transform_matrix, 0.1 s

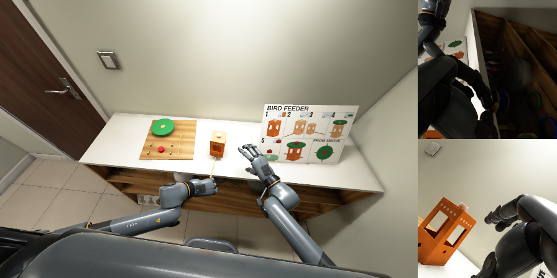R 494 -114 99, 66 44 -61, 50 35 79, 95, tips 17 -9 123, 29 102 125, 6 103 124, -18 103 121. L 384 39 20, 59 -9 -80, -6 99 -16, 0, tips 17 -35 108, 24 -52 109, 6 -45 64, -14 -43 57. Head 7 52. Camera 125 9 692, 62 8 -78, 12 -99 0
right matrix: -0.559 0.501 0.661 0.494 0.829 0.348 0.437 -0.114 -0.011 0.792 -0.610 0.099; gripper: 0.095; thumb: 0.017 -0.009 0.123; index: 0.029 0.102 0.125; middle: 0.006 0.103 0.124; ring: -0.018 0.103 0.121
left matrix: -0.804 -0.059 0.592 0.384 -0.141 0.986 -0.093 0.039 -0.578 -0.158 -0.800 0.020; gripper: 0.000; thumb: 0.017 -0.035 0.108; index: 0.024 -0.052 0.109; middle: 0.006 -0.045 0.064; ring: -0.014 -0.043 0.057
head: 0.122 0.900

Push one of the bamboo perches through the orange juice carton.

right matrix: -0.559 0.501 0.661 0.494 0.829 0.349 0.437 -0.114 -0.012 0.792 -0.610 0.099; gripper: 0.096; index: 0.028 0.102 0.125; ring: -0.018 0.103 0.120
left matrix: -0.804 -0.059 0.592 0.389 -0.141 0.986 -0.093 0.038 -0.578 -0.158 -0.800 0.021; thumb: 0.019 -0.040 0.106; index: 0.023 -0.047 0.106; ring: -0.013 -0.043 0.057
